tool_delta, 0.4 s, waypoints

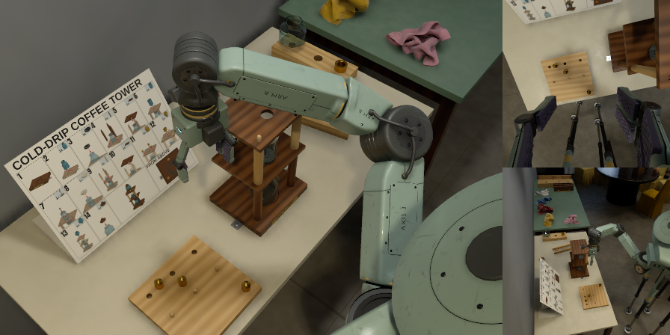R -86 772 623, -1 100 1, 79 1 61, 82. Base. Camera 1156, 0 78 62, 100 0 0

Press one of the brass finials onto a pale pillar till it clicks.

R500500500 B492537485
